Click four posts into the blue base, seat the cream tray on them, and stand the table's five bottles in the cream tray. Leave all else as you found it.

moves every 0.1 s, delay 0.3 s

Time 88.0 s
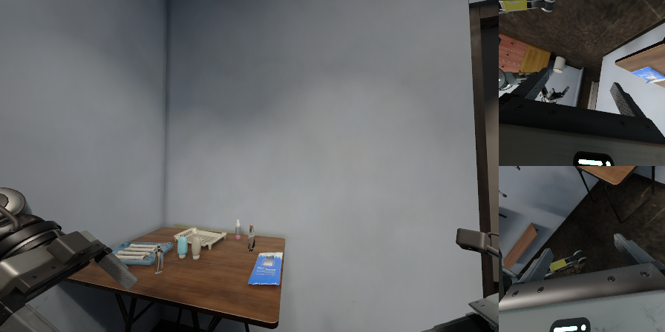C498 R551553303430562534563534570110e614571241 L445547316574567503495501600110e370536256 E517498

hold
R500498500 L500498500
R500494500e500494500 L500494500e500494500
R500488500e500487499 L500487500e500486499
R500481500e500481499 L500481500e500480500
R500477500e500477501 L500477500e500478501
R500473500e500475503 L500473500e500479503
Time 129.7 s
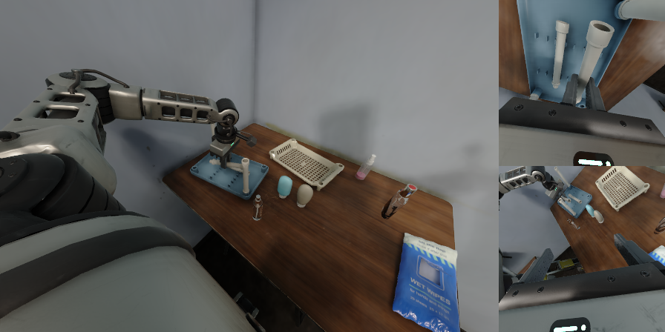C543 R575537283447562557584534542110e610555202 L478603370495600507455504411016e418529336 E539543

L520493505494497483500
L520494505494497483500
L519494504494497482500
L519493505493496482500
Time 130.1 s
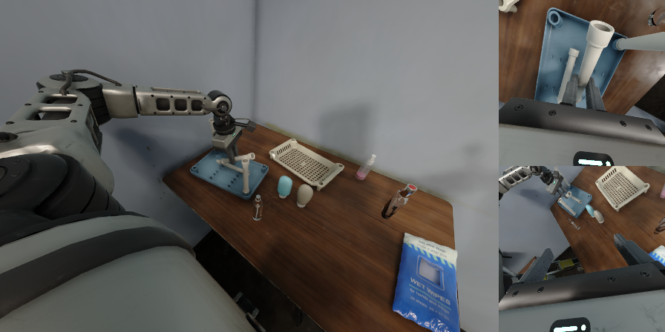C543 R575537283447562557584534542110e610555202 L487599371521598498460507409016e416530335 E539543

L519493505493496483500
L520493505494497483500
L519494505494497483500
L519495505494497483500
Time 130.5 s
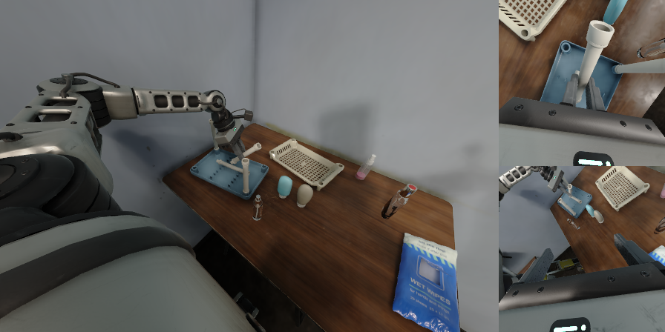C543 R575537283447562557584534542110e610555202 L495596374546588490467507406016e416531334 E539543

L519496505494497482500
L519497505494497482500
L518498506494497483500
L518499505494497483500
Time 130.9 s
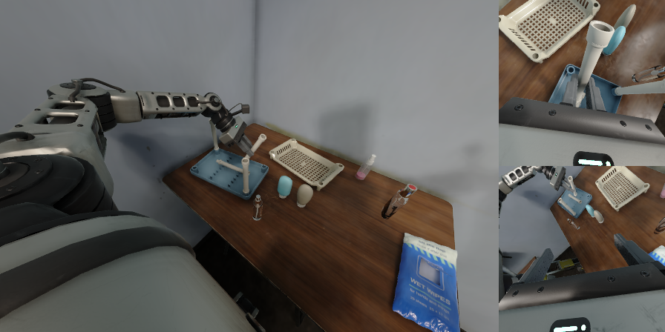C543 R575538283447562557584534542110e610555202 L504594376567572485473505404016e418535335 E539543

L517501505494497484500
L515503505495497485500
L510505503496498489500
L506508502498499494500
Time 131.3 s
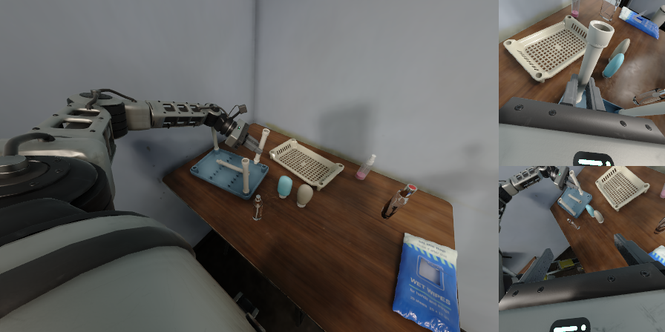C543 R575538283447562557584534542110e610555202 L513594378586548482479502402016e422541337 E539543

L503505501499499497500
hold
hold
L499502500500500501500
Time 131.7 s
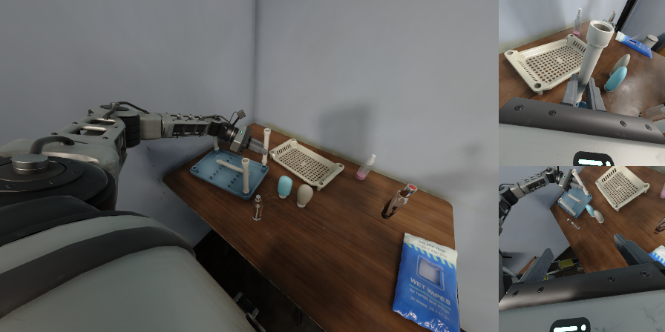C543 R575538283447562557584534542110e610555202 L516596379591538482481500402016e425546337 E539543

L499505500
L499507500
L499508500
L500508500500500501500
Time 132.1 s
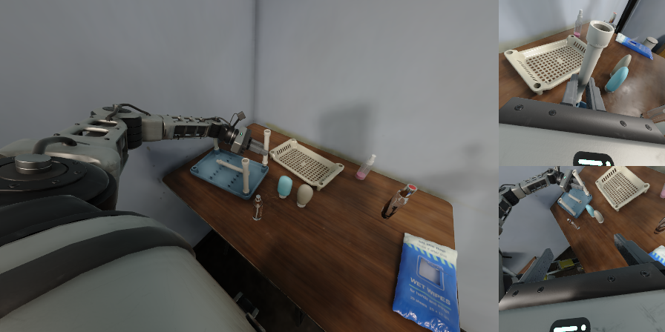C543 R575538283447562557584534542110e610555202 L515597379591538483481500402016e425546337 E539543

L500508500e503500501
Le503499502
hold
hold
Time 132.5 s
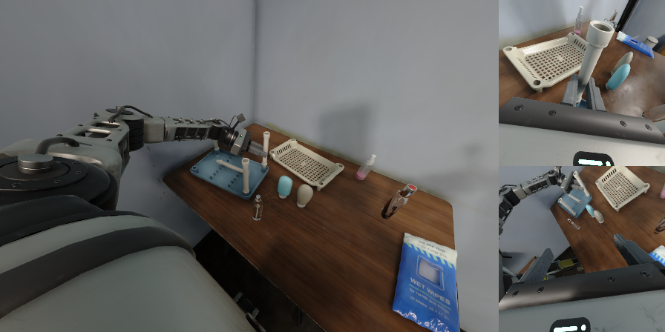C543 R575538283447562557584534542110e610556203 L515598380591538483481500402016e426547338 E539543

hold
L500503499
L500498499
L501491500
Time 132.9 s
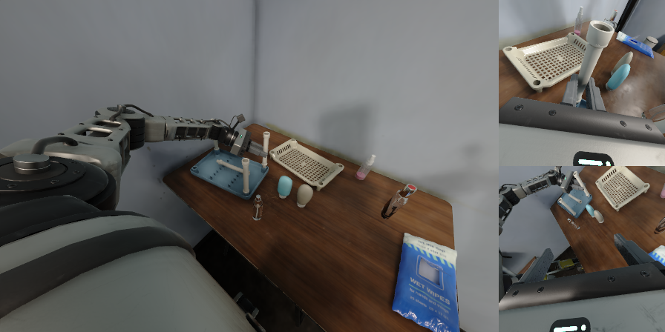C543 R575538283447562557584534542110e610556203 L515598380591537483481500402016e426546338 E539543

L500488500
L500493500
L500497500
hold
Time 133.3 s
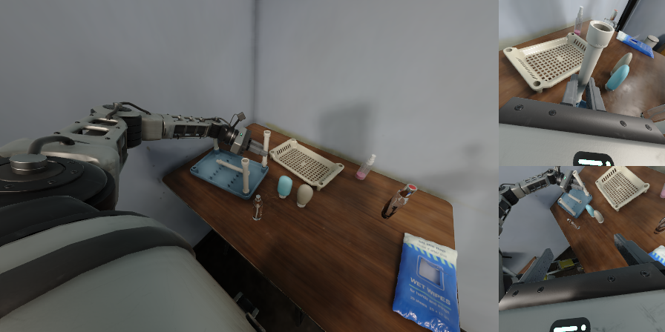C543 R575537283447562557584534542110e610555202 L515596379591539483481500402016e425544337 E539543

hold
L500503500
L500507501499500499500
L500509500
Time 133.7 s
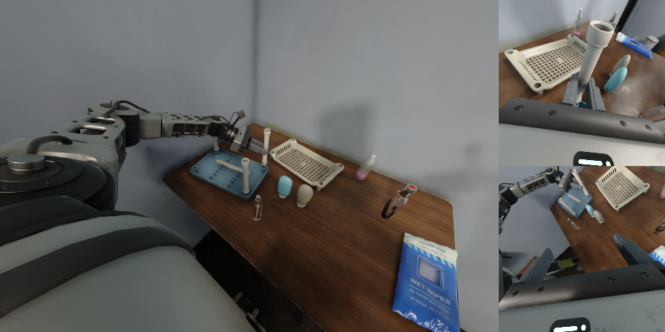C543 R575538283447562557584534542110e610556202 L515595379591539483481500402016e424544337 E539543

L500509500
L500509500
L500508500
L500509500
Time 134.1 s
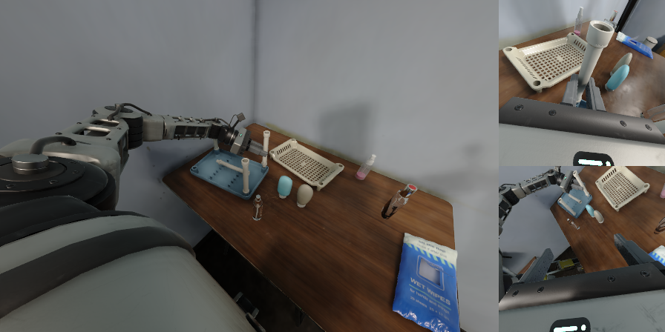C543 R575538283447562557584534542110e610556202 L515598379591538482481499402016e426546337 E539543

hold
hold
hold
L500503500
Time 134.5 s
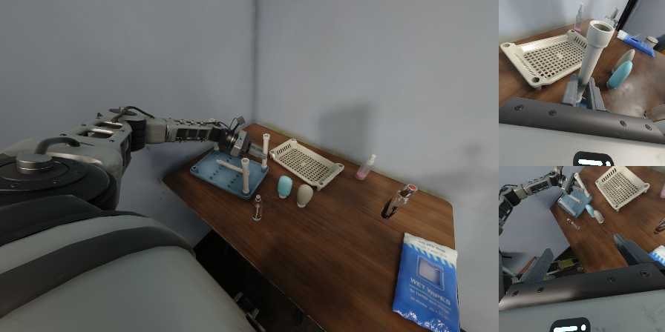C543 R575538283447562557584534542110e610556202 L515601379591538482481499402016e426547337 E539543

L500506500
L500509500
L500512500
L501517500
